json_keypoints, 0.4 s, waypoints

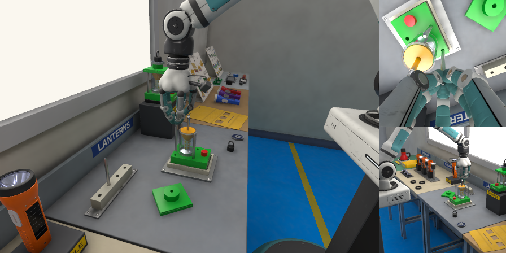R 617 -15 180, 0 0 -100, 100 10 0, 3, tips 0 -9 148, 9 -3 147, 6 8 148, -5 8 149, -9 -3 147. Camera 492 548 428, 13 -89 -43, -98 -17 5
{"arm": {"points": [617.1, -15.2, 299.9, 605.8, -16.1, 179.9, 628.9, -13.8, 180.0], "thumb": [0.0, -8.8, 148.1], "index": [9.2, -2.6, 147.4], "middle": [6.0, 8.2, 148.3], "ring": [-5.3, 8.3, 148.9], "little": [-9.3, -2.8, 147.2]}}

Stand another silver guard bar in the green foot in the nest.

{"arm": {"points": [615.1, -12.0, 289.6, 607.8, -15.1, 169.5, 627.7, -13.2, 169.9], "thumb": [0.0, -0.3, 143.8], "index": [0.0, 0.4, 142.2], "middle": [-1.6, -1.5, 141.6], "ring": [2.8, -1.9, 141.8], "little": [-1.5, 0.7, 142.5]}}
